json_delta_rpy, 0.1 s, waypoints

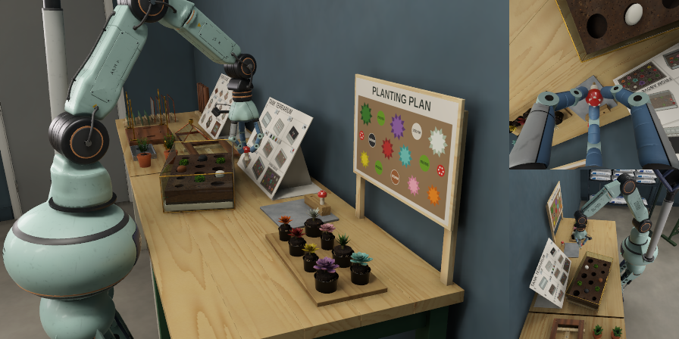R 464 155 198, 1 -3 -100, 90 44 0, 23, tips 0 -19 146, 17 10 146, -17 10 146. Base. Camera 60 -1293 626, 27 91 -32, 95 -30 -4

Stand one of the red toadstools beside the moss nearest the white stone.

{"arm": {"position": {"x": -70.0, "y": 29.6, "z": 6.4}, "rotation": {"roll": -0.2, "pitch": 0.6, "yaw": -1.4}, "grip": 0.06, "thumb": {"thumb_x": 0.0, "thumb_y": 7.3, "thumb_z": -3.5}, "index": {"index_x": -9.4, "index_y": -5.9, "index_z": -4.7}, "middle": {"middle_x": 9.8, "middle_y": -5.6, "middle_z": -4.7}}, "base": {"forward": -0.1, "left": 0.0, "turn_left": 0.0}}
